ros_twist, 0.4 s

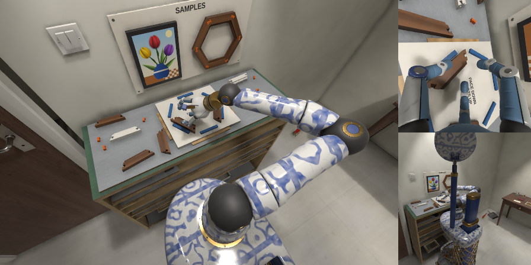R 484 -66 99, 56 44 -71, 76 -61 23, 54, tips 0 -35 147, 30 18 146, -30 17 147. Base. Head -28 54. Camera 5 117 659, 52 -28 -81, -47 -88 0

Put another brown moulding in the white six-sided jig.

twist: {linear: {x: 0.000, y: 0.000, z: 0.000}, angular: {x: 0.00, y: 0.00, z: 0.00}}
gripper: {position: 0.054}
thumb: {thumb_x: 0.000, thumb_y: 0.000, thumb_z: 0.000}
index: {index_x: 0.000, index_y: 0.000, index_z: 0.000}
middle: {middle_x: 0.000, middle_y: 0.000, middle_z: 0.000}
cmd_vel: {linear: {x: -0.015, y: -0.120}, angular: {z: 0.000}}
head: {pan: 0.00, tilt: 0.00}
